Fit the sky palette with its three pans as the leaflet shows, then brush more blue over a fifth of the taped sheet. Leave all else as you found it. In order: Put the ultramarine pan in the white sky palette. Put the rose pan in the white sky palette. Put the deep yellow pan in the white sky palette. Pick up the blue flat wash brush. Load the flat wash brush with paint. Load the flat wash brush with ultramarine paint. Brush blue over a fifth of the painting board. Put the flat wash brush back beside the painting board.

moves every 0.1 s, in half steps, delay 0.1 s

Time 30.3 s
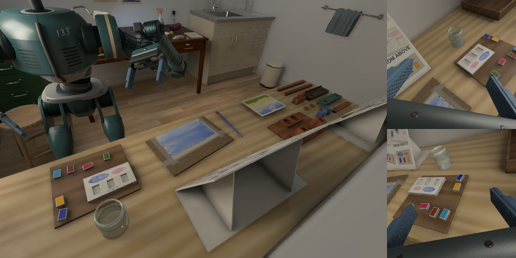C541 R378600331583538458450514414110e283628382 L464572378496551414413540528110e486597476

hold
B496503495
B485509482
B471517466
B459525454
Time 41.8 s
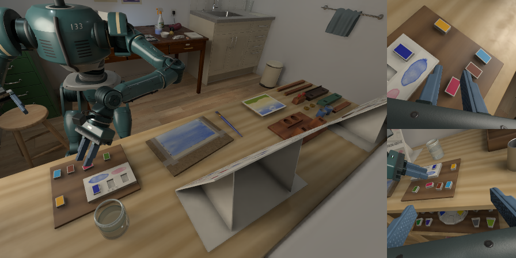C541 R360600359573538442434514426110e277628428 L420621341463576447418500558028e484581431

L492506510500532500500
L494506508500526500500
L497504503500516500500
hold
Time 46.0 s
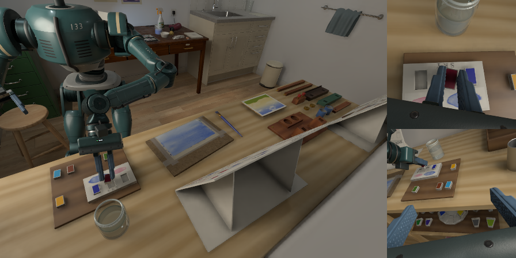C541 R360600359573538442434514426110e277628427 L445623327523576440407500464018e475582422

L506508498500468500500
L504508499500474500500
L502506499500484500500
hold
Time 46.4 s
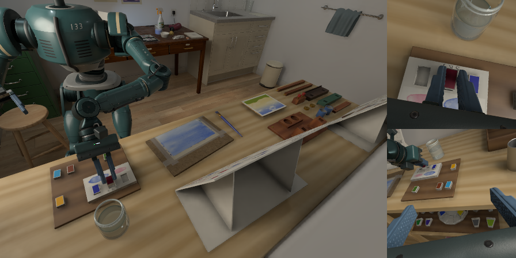C541 R360600359573538442434514426110e277628427 L446624326534576445415500447018e471583418

hold
hold
L500506500
L501510502
L501512502
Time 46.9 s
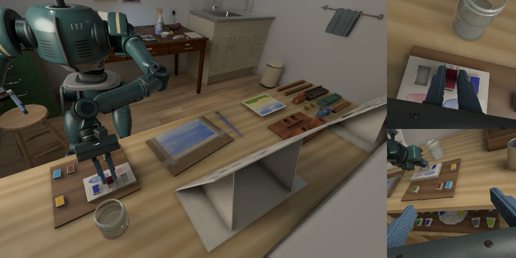C541 R360600359573538442434514426110e277628427 L446625327534576445415500447018e470584418

L501510502
L500510500
L500510500
L500508500
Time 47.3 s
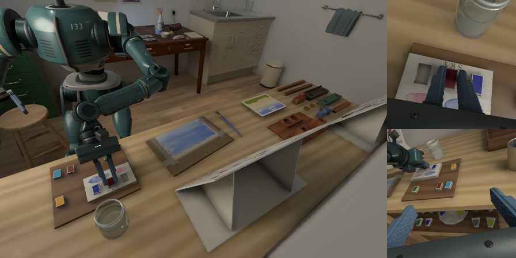C541 R360600359573538442434514426110e277628427 L446627327534576445415500447018e470585419

hold
hold
L500500500500500500510
hold
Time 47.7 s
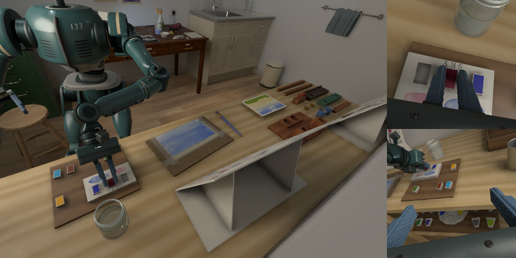C541 R360600359573538442434514426110e277628427 L446628327534576445415500447018e470585419

hold
hold
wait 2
L500486500
L497472497
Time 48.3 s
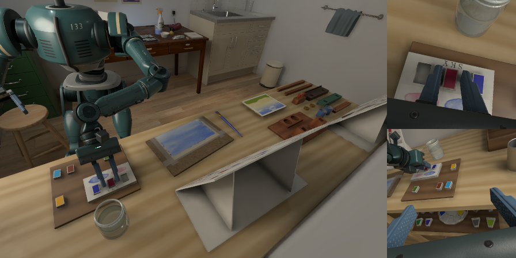C541 R360600359573538442434514426110e277628427 L446627327534576445415500447028e470585419

L476464486
L450472474
L424484464499500498500
L410492456
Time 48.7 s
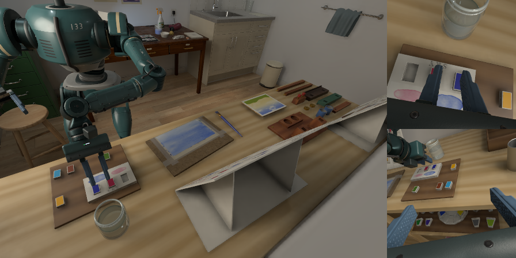C541 R360600359573538442434514426110e277628427 L436621322535576445415500447028e463582412

L405500453498498499500
L412504455
L431510467498500499500
L450512476498500499500e443488482
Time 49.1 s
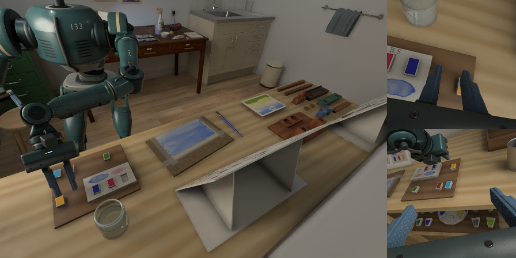C541 R360600359572538442434514426110e277628427 L418622313536575445416500446028e444581404

L476510488e473488491
L493502496
L500500500
hold
L500502500
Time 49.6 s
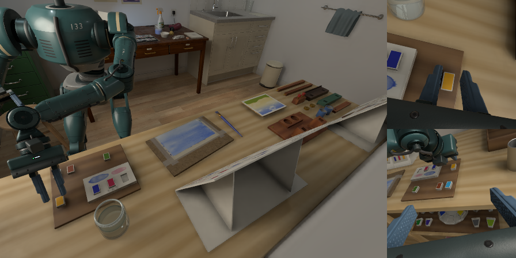C541 R360600359573538442434514426110e277628428 L415623311536574444416500446028e440580403

L500516500
L500530500
L500532500
L500522500
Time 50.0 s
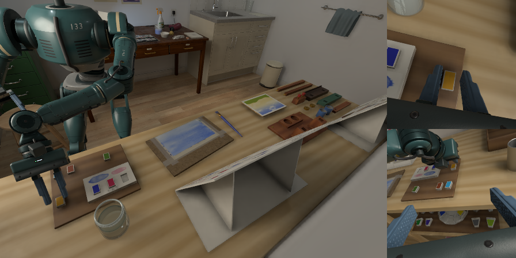C541 R360600359573538442434514426110e277628428 L415627311536574444416500446028e439582403

L500512500
hold
hold
L500498500500500500487
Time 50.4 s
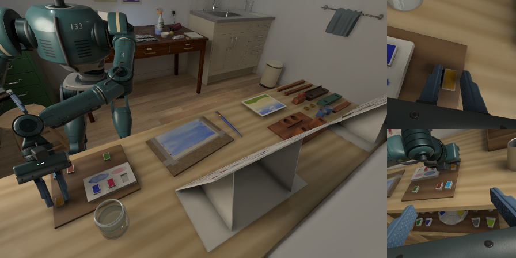C541 R360600359573538442434514426110e277628428 L415629311536574444416500446028e439582403

hold
hold
L502500499500500500494
hold
hold
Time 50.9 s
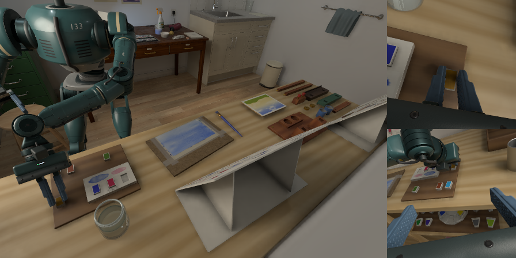C541 R360600359573538442434514426110e277628428 L416629311536574444416500446018e439582403

hold
L500484500
L503470503
L520464511
L541472522
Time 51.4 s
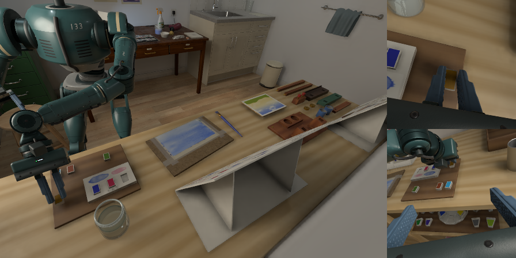C541 R360600359573538442434514426110e277628428 L417624312536574444416500446018e442580404

L566480532
L582488543
L589496547500502500500
L589500547
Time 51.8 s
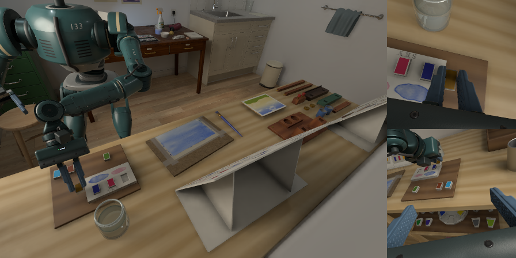C541 R360600359573538443434514426110e277628428 L433621321536574443416500446018e460580411

L587502545
L582506544
L567508536
L553510527
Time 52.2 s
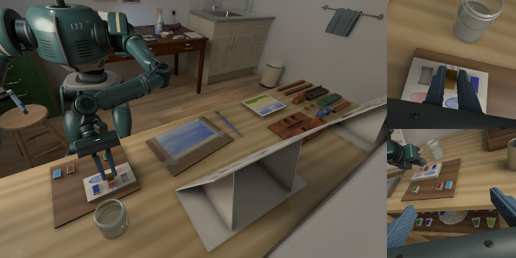C541 R360600359573538443434514426110e277628428 L449622330535574443415500447018e475581421

L534512518
L521512511
L512508505
hold
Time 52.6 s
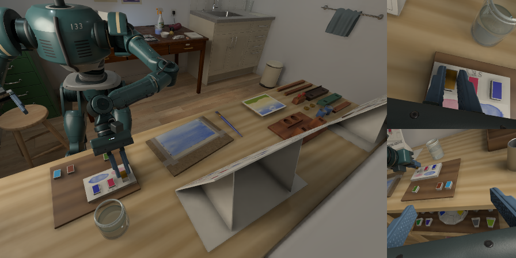C541 R360600359573538443434514426110e277628428 L455624332535575444415500447018e479582425

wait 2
L498504499
L498508499
L498510501
L500508500
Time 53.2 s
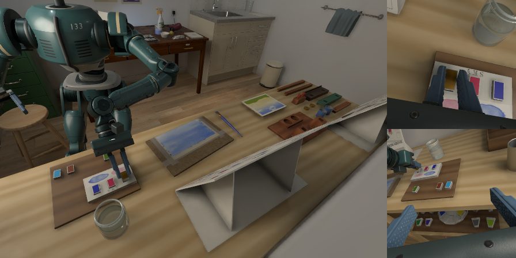C541 R360600359573538442434514426110e277628428 L455625332535575444415500447018e478582425

L500510500
L500512500
hold
hold
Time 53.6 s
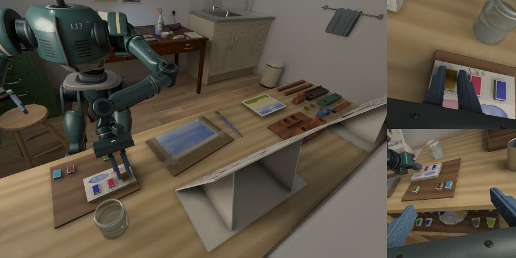C541 R360600359573538442434514426110e277628428 L454627332535575444415500447018e478583425

hold
L500502500500500500510
hold
hold
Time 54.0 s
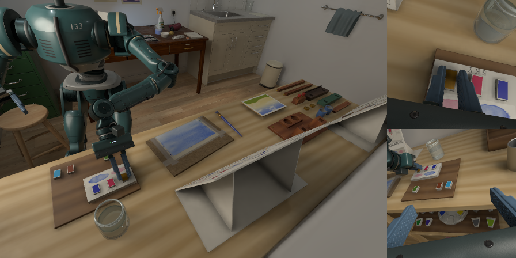C541 R360600359573538442434514426110e277628428 L454628332535575444415500447027e478583425

hold
L500498500
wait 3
L500484500
L502468501
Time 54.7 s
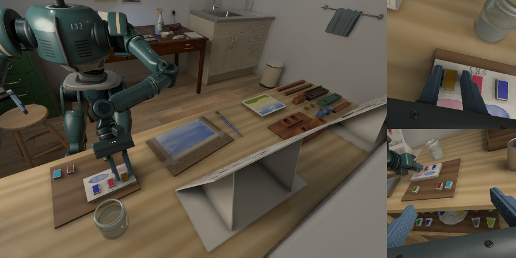C541 R360600359573538442434514426110e277628428 L454627332536575444415500447028e478583425

L516450514505500503500
L535444532510500506500
L558450555515502509500
L573468572518502512500e557468566
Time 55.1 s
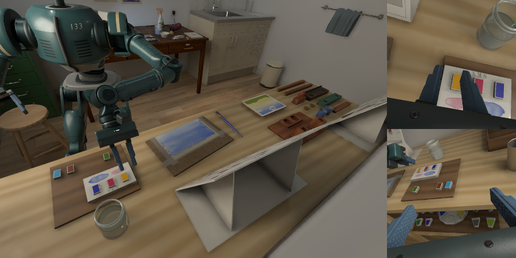C541 R360600359573538443434514426110e277628428 L461616339533579448415500447028e485577430

L581482578518502512500
L583492579520502511500
L584498581520500511500
L583500579520500511500
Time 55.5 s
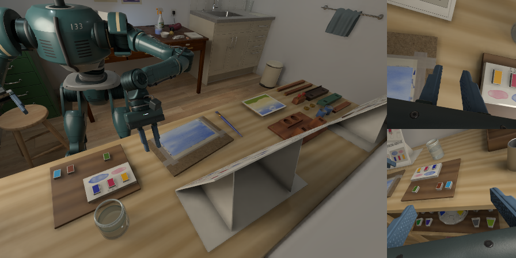C541 R360600359573538443434514426110e277628428 L478614355525588459415500448028e495573446

L584502581520502511500
L583504579520502511500
L586506581520500511500
L584504581520500511500
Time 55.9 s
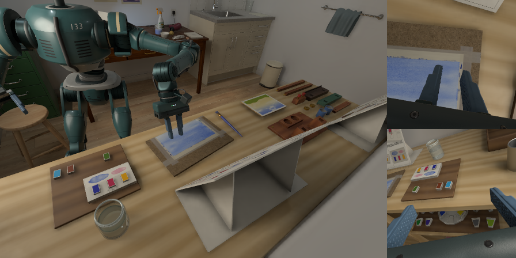C541 R360600359573538443434514426110e277628428 L496614372517594472414500449028e500570462

L583504579520502511500
L581504580520502511500
L583504579519502509500
L583504579519500509500
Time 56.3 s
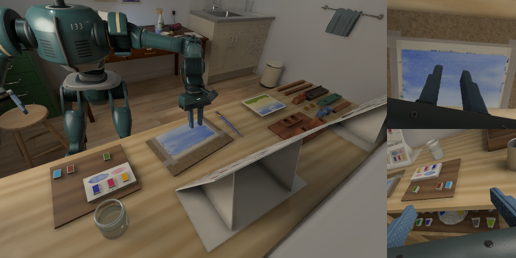C541 R360600359573538443434514426110e277628428 L514615389509598485413500450028e502568472

L583506579520500511500
L584508581520502511500
L582512582519502509500
L579516580519502509500
